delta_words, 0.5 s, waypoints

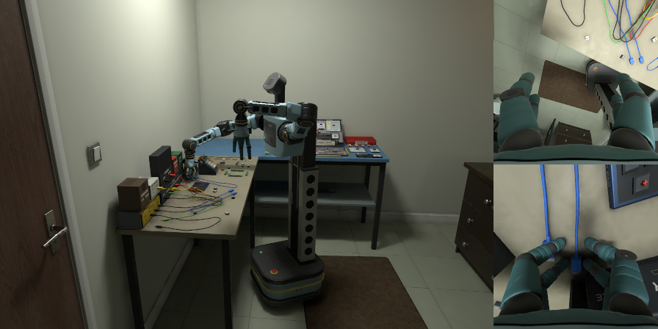R -368 785 2113, 0 100 1, -44 1 -90, 25, tips 19 -21 131, 19 20 131, -19 19 131, -19 -19 131. L -31 468 1585, 0 100 0, -30 0 96, 112, tips 19 66 131, 19 -66 131, -19 -66 131, -19 66 131. Base. Camera 1600, 0 31 95, 100 1 0

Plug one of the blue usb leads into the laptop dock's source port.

R down 2 tipaway 0 close 17t500508500i500493500m500496500r500504500 L right 0
